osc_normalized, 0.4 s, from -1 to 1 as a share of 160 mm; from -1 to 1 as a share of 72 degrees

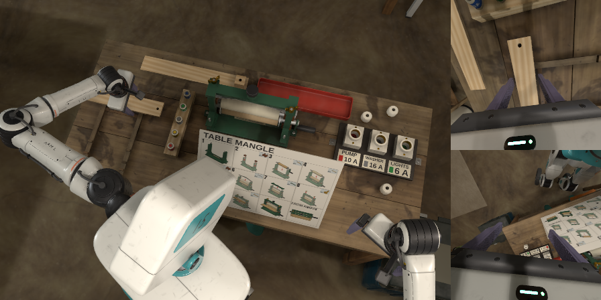R 393 -310 1150, 0 0 -100, 0 100 0, 128. L 299 567 809, 13 8 -99, -86 -49 -15, 67. Base. Camera 94 -146 2214, 21 24 -95, 70 -71 -3

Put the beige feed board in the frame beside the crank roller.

[0.000, 0.000, 0.000, 0.000, 0.000, 0.000, -1.00, 0.007, 0.007, -0.045, -0.002, -0.002, 0.000, -0.04, 0.000, 0.000, 0.000]
